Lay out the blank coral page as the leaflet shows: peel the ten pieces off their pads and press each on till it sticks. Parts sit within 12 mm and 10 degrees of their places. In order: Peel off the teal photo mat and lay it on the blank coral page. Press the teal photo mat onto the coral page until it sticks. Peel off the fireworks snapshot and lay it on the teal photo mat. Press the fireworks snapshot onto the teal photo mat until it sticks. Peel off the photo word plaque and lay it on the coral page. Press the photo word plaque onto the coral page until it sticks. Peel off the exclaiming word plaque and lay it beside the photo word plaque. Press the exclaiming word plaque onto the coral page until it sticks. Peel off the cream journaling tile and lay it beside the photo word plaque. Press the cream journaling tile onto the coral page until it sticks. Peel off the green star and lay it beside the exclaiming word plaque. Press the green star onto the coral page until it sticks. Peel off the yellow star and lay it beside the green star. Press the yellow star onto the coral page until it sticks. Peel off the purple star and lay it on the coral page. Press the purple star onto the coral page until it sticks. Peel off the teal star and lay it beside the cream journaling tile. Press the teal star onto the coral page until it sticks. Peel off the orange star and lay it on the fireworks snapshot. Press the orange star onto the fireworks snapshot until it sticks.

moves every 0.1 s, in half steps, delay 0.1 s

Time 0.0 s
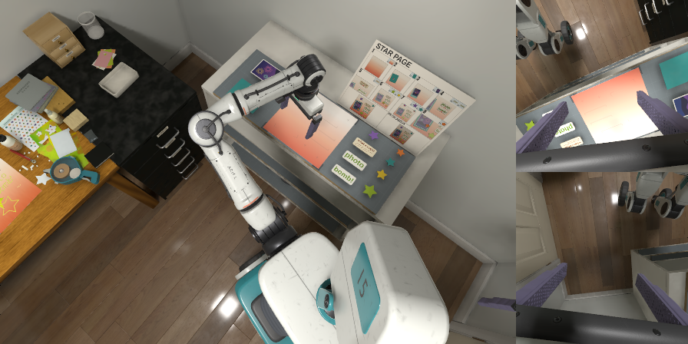C571 R664716215500600500443500582128e634663148 L532719371500600500443500582128e466663336

hold
B500500502
B500500507
B500500515
B500500522
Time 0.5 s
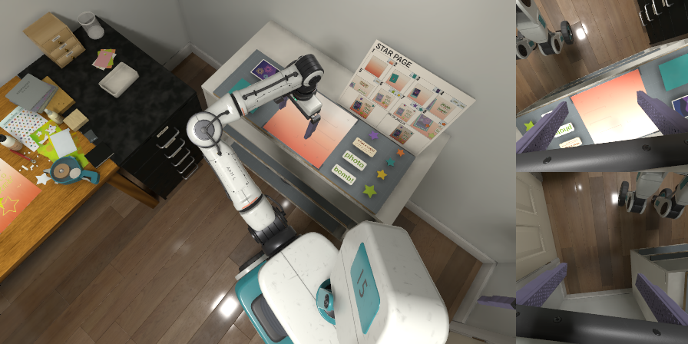C571 R664716217500600500442500581128e635663149 L530719370500600500442500581128e465663335

R499500502 B500500529
L498500499 B500500536
B500500543
B500500549
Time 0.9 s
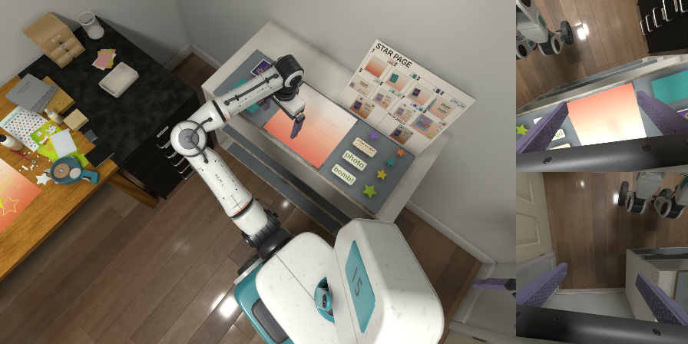C571 R664716233500600500433500574128e643663162 L513719369500600500433500574128e452663326

L497500501 B500500554
R499500502 B500500560
B500500565
B500500569
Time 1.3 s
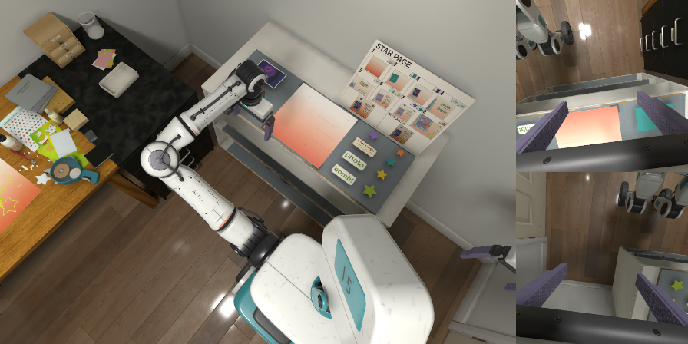C571 R660716257500600500420500561128e652663183 L486719364500600500420500561128e435664311

B500500573
B500500577
B500500579
B500500581
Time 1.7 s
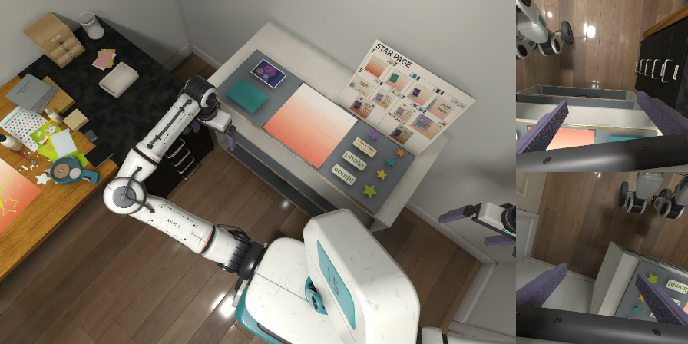C571 R649716286500600500409500541128e658663213 L455719350500600500409500541128e417664286

B500500582
B500500583
B500500583
B500500583
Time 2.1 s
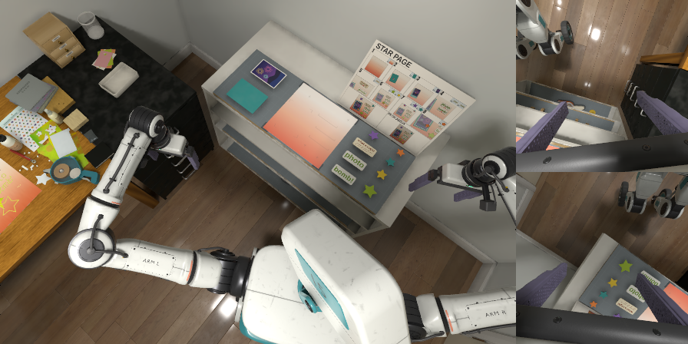C571 R630716314500600500401500517128e657663245 L426719327500600500401500517128e405664256

B500500582
B500500580
B500500577
B500500573
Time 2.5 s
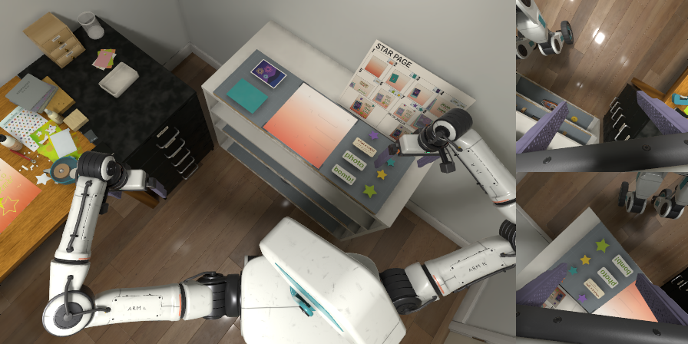C571 R608716333500600500400500495128e651663268 L406719303500600500400500495128e401664232

B500500570
B500500566
B500500561
B500500555
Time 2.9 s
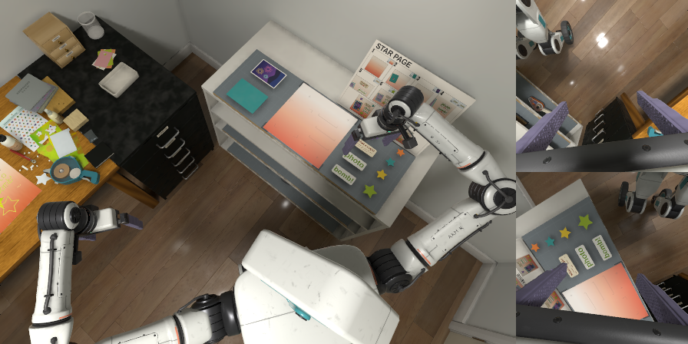C571 R581716348500600500404500472128e635663298 L391719272500600500404500472128e404664198

B500500550
B500500544
R502500501 B500500537
L502500501 B500500530
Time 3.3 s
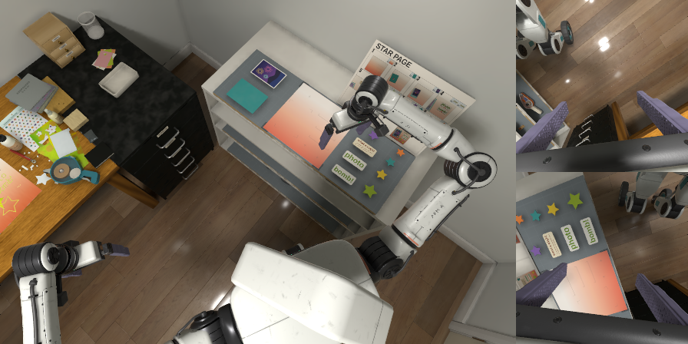C571 R564716354500600500409500459128e624663311 L386719252500600500409500459128e408664181

L501500503 B500500524
B500500517
R503500499 L499500502 B500500509
B502500502
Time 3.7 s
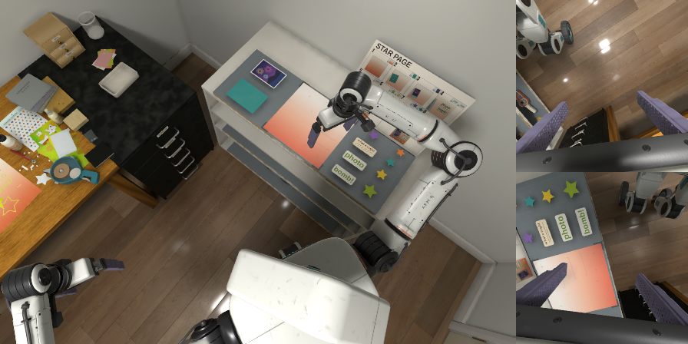C571 R557716355500600500411500454128e620663316 L385719245500600500411500454128e411663175

B507500500
B516500500
B526500501
B535500501
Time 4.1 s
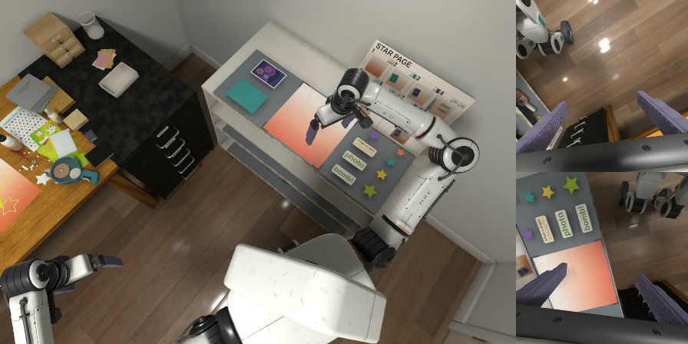C571 R554716361500600500411500454128e617663322 L382719250500600500411500454128e408663181

B543500502
B549500502
B555500502
B560500502
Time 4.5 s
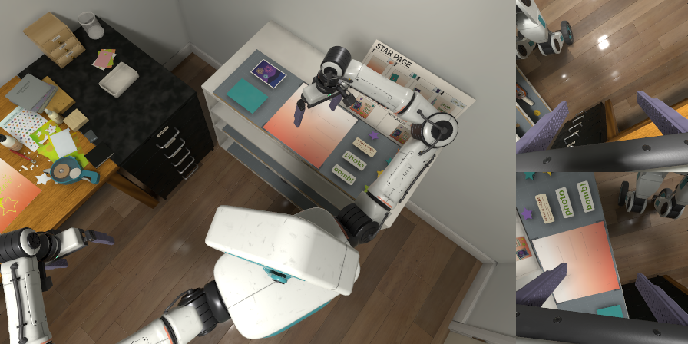C571 R544716380500600500411500454128e607663341 L372719268500600500411500454128e398663199

B565500502
B568500503
B569501503
B569501502
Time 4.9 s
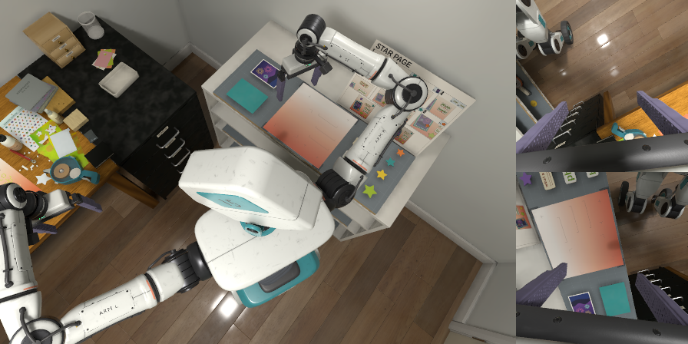C571 R531716403500600500412500453128e596663361 L360719290500600500412500453128e389663218

B568500502
B566500502
B562500502
B558500502
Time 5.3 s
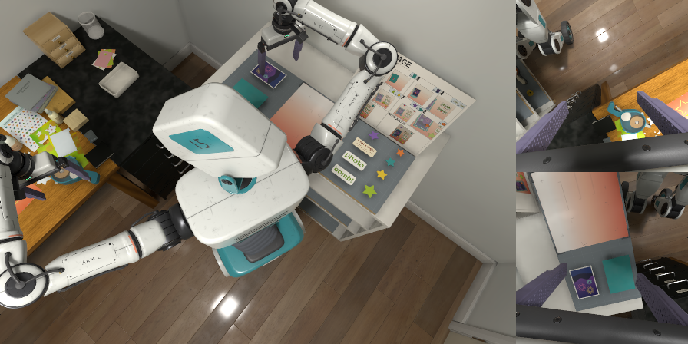C571 R514716432500600500412500453128e578663394 L345719318500600500412500453128e372663249

B553500502
B546500502
B538500502
R501498498 B530500501
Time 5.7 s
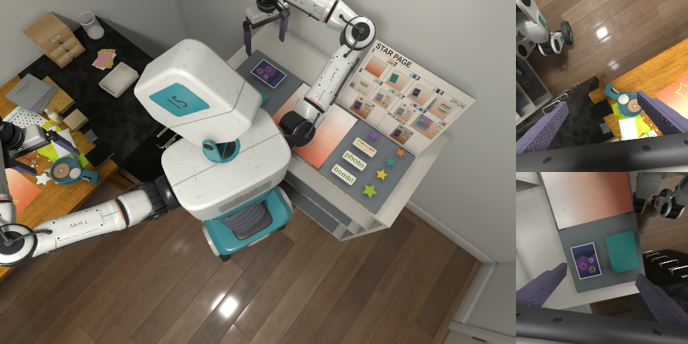C571 R505716449500600500412500452128e570663409 L335720334500600500412500452128e364663263

B522500501
B513500500
hold
B500500494
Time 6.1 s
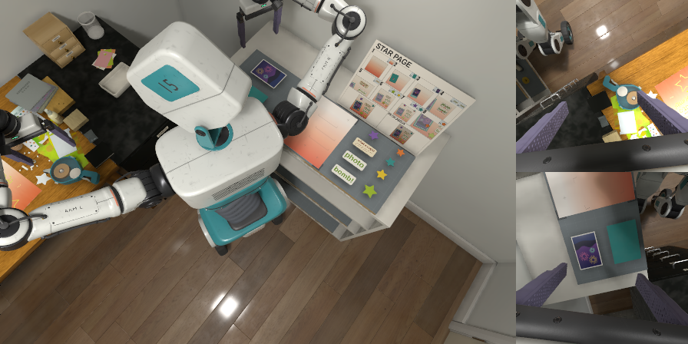C571 R500716456500600500412500452128e564663418 L331720341500600500412500452128e359663272

B500500485
B500500475
R501502503 L501500504 B500500467
B500500458
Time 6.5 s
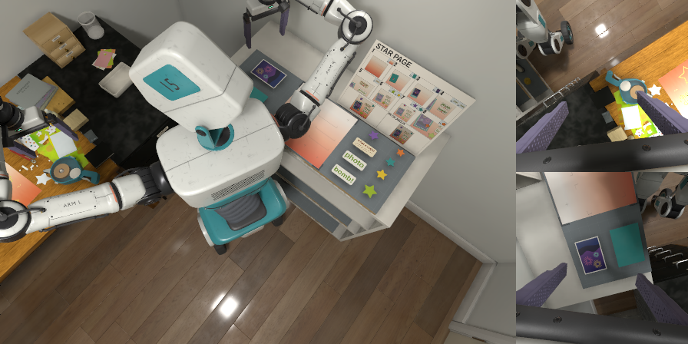C571 R510716454500600500409500458128e571663412 L333719351500600500409500458128e356663280

R503500499 B501500450
B501500443
B500500437
L502500501 B500500432
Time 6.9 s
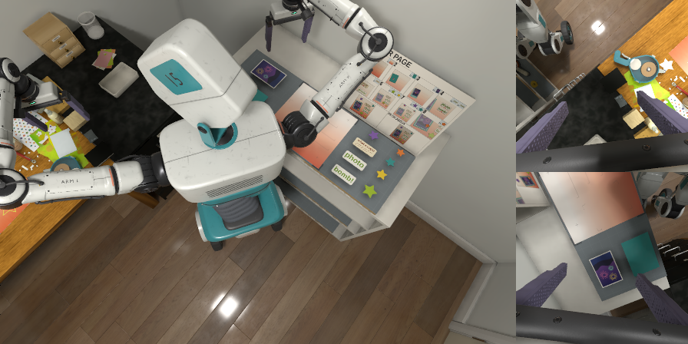C571 R528716448500600500404500472128e581663400 L339719372500600500404500472128e352663295

L502500501 B500500427
B500500423
R503500499 B500500421
B500500420
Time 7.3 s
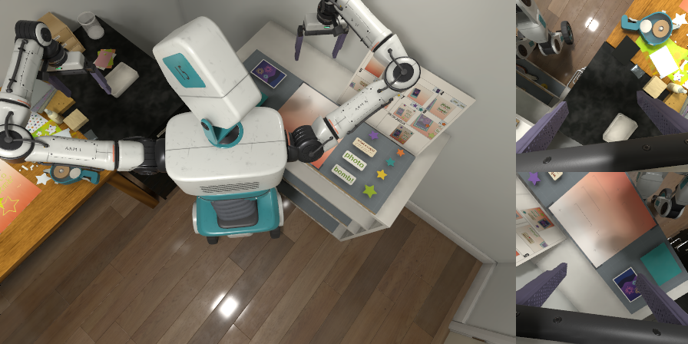C571 R558716431500600500400500497128e598664368 L356719406500600500400500497128e349663332

B500500419
B500500419
B500500421
B500500425
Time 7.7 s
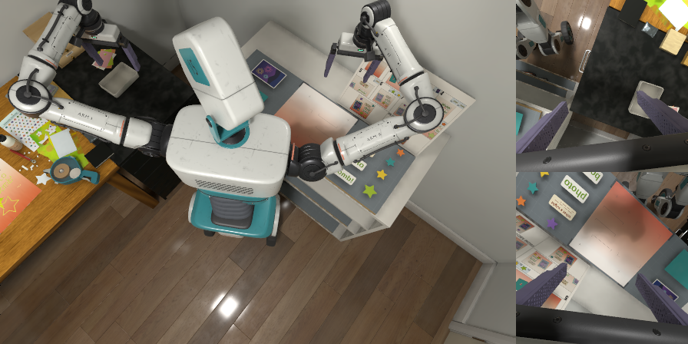C571 R582716407500600500402500521128e606664337 L379719433500600500402500522128e355663363

B500500429
R497500501 B500500434
B500500440
B500500446
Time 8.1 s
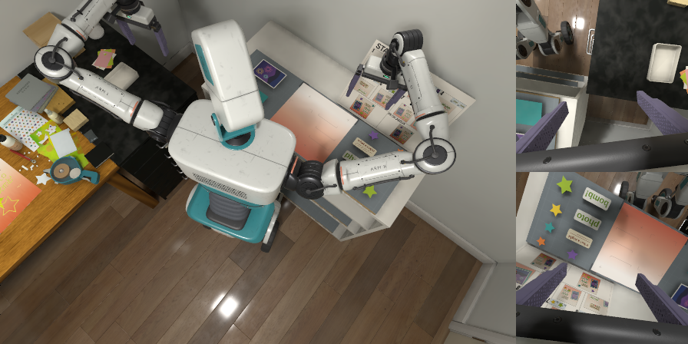C571 R597716385500600500409500541128e606664311 L404719450500600500409500541128e365663387

B500500453
L498500499 B500500462
B500500471
R499500502 B500500479
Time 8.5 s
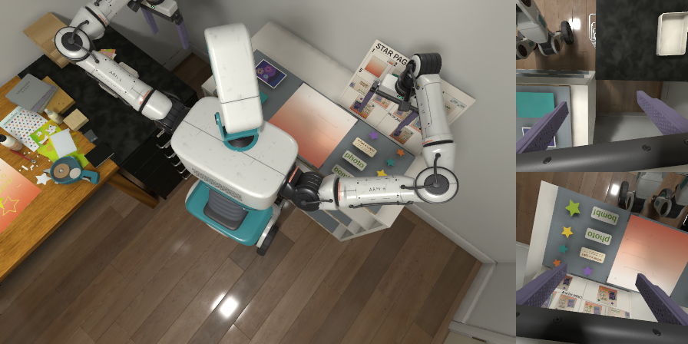C571 R603716370500600500414500552128e603664296 L419719458500600500414500552128e374663400

B500500488
R499500502 L498500499
hold
hold
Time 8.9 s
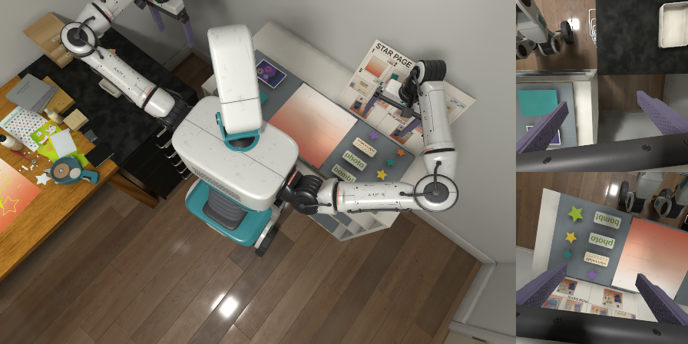C571 R604716367500600500415500553128e603663293 L422719459500600500415500553128e375663402

hold
hold
hold
L498504499500496500500
L496510499499490497500
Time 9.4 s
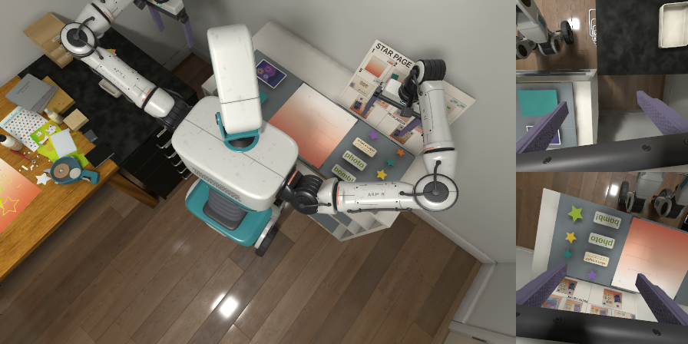C571 R604716367500600500415500553128e603663294 L422719459500600500415500553128e375663402

L492516497497484495500
L491524495496478492500e482530498
L494532494494470492500e478542501
L497538491491464491500e478548503
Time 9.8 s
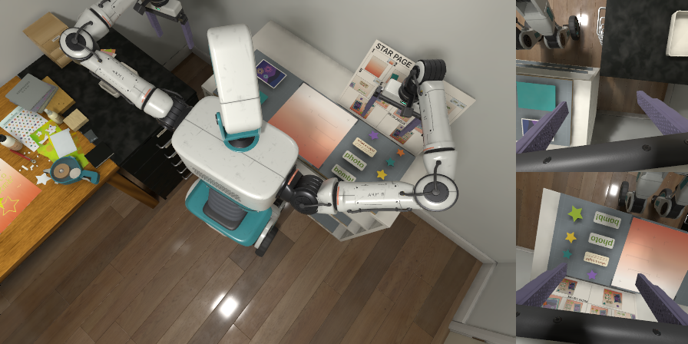C571 R604716367500600500415500553128e603663293 L420724458505600498409505540128e372667401

L504546489489462490500e480550504
L513552487487460489500e482560509
L525556487485458489500e487566515
L538558487482458490500e493570521
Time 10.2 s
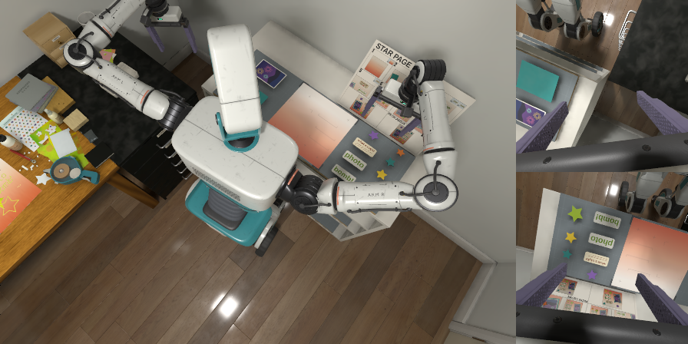C571 R604716367500600500415500553128e603663293 L423736456516598491402516506128e367682403

L552558484482458492500e503574530
L566556480480460496500e509572535
L580550480480462497500e521568543
Re500500500 L590544477479466499500e532564549
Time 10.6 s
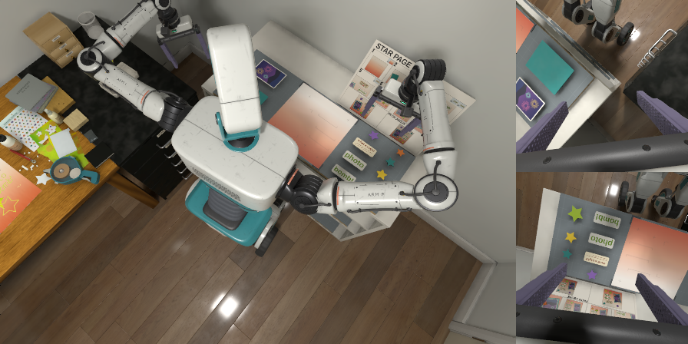C571 R604716367500600500415500553128e603663293 L437748452524596483405519474128e369698411

L597536475482468503500e541554554
L601524475485472506500e547540554
L598516472488474511500e557526557
L594510470494476513500e560514554
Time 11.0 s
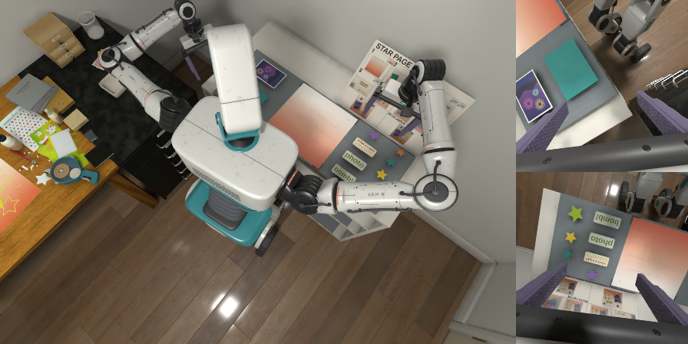C571 R604716367500600500415500553128e603663294 L458754446523594477413510452128e381708423

L588504470497478514500e563504551
L580500470501478515500e564492547
L570496473507478517500e568482544
L558494477509480518500e561470537
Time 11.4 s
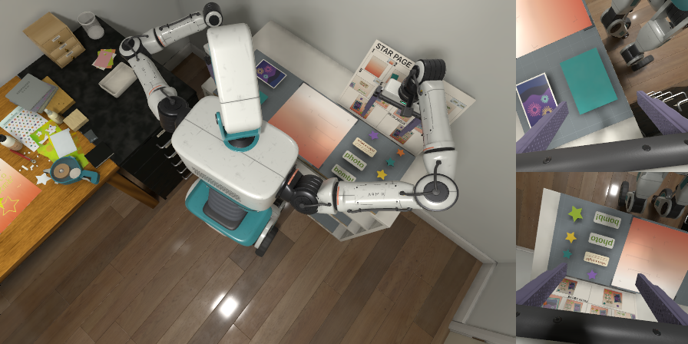C571 R604716367500600500415500553128e603663294 L474754440516597480420501440128e392707432

L547494480511482516500e559468530
L539492485515482513500e553468524
Re498498499 L532494487513484511500e545466517
L522494491511486510500e536466512
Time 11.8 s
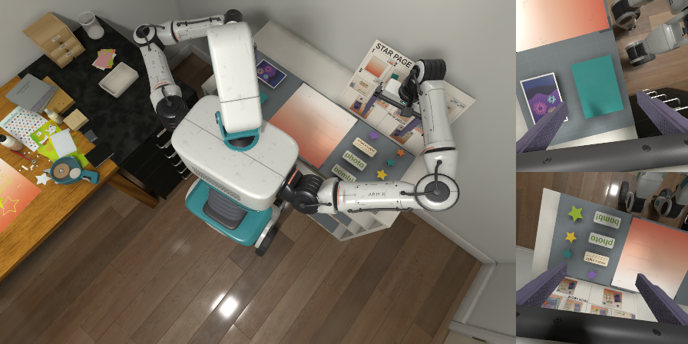C571 R604716367500600500415500553128e603663293 L485753436505600492431498428128e408699440

L516494495512488508500e533472509
L511494497511492506500e523480506
L507496498507496504500e516484503
hold
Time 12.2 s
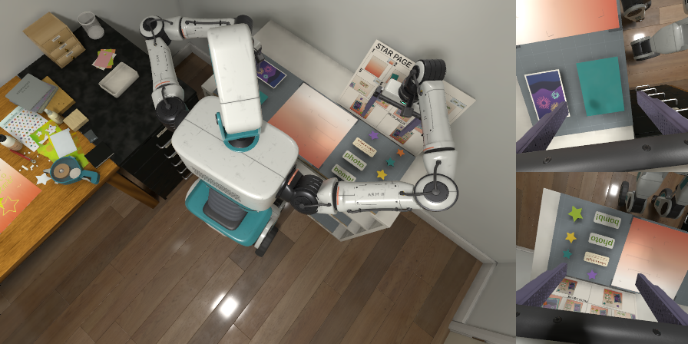C571 R604716367500600500415500553128e602663293 L487752435500600500436500423128e413694441

L502500501500498500500
hold
hold
L500522500
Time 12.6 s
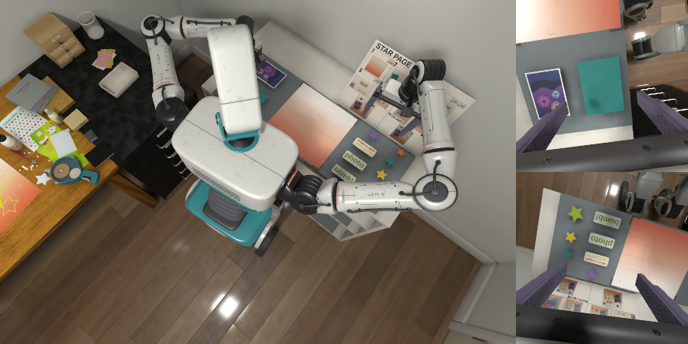C571 R604716367500600500415500553128e602663293 L488752435500600500436500423128e414694441

L500548500
L500576500501502498500
L500592500
L498580499
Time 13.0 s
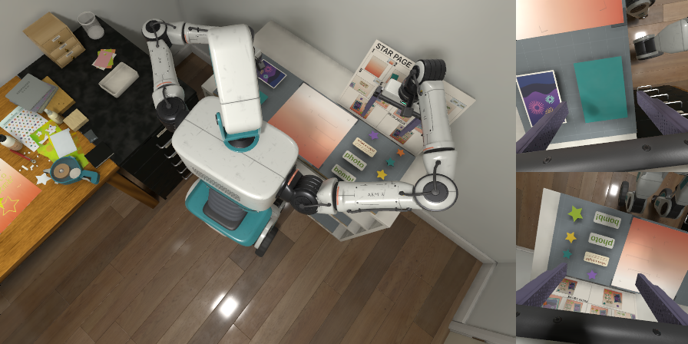C571 R604716367500600500415500553128e602663293 L488764435500600500436500423128e413698441

L500554500
L500528500
hold
hold
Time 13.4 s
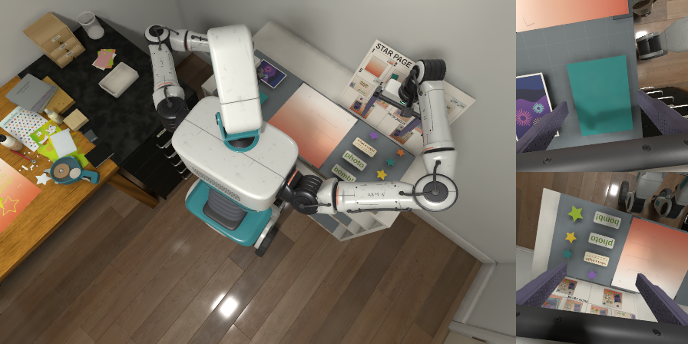C571 R604716367500600500415500553128e602663293 L488775435501600500436500423128e413704441

hold
L499512502
L497526501
L497528501
L499520502
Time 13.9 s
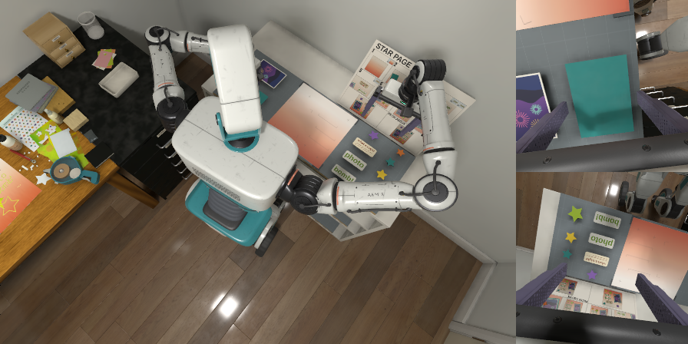C571 R604716367500600500415500553128e602663293 L487778436501600500436500423128e412706441

L500510500
L500504500
hold
L500500500500500500479
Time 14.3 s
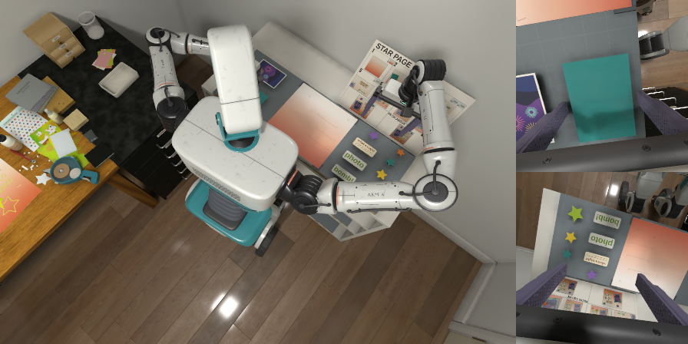C571 R604716367500600500415500553128e602663293 L487780436501600500436500423128e412706441

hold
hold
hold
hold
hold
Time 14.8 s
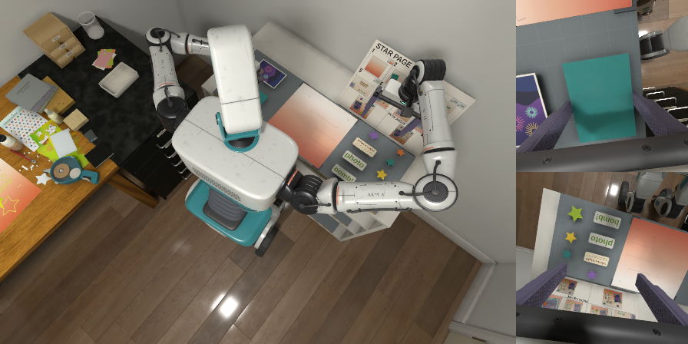C571 R604716367500600500415500553128e602663293 L487780436501600500436501423111e412706441

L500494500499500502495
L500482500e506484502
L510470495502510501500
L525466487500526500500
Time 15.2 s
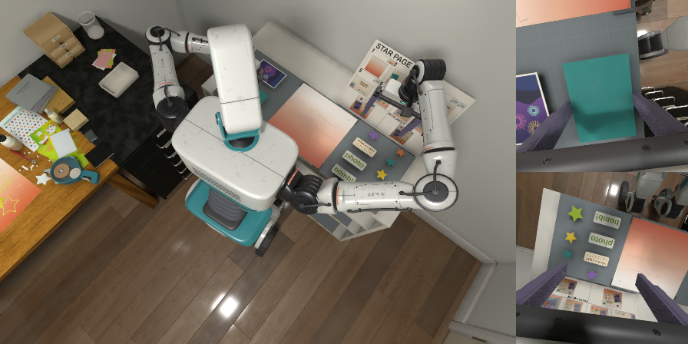C571 R604716367500600500415500553128e602663293 L488776435500600500434500425111e413704441

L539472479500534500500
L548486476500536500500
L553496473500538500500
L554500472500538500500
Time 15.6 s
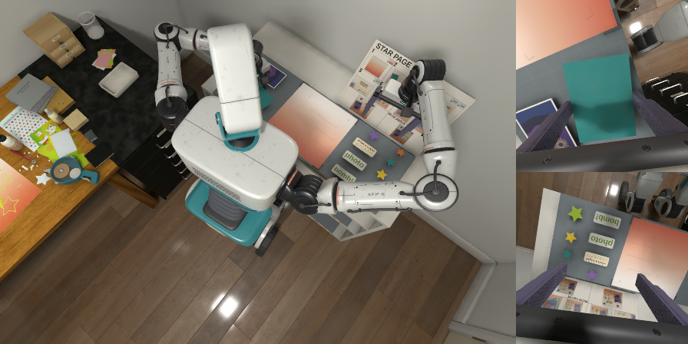C571 R604716367500600500415500553128e602663293 L496773431500600500418500443112e421703443

L554500472501538498500
L553500473501538498500
L553500473500538500500
L553500473500538500500e560492497
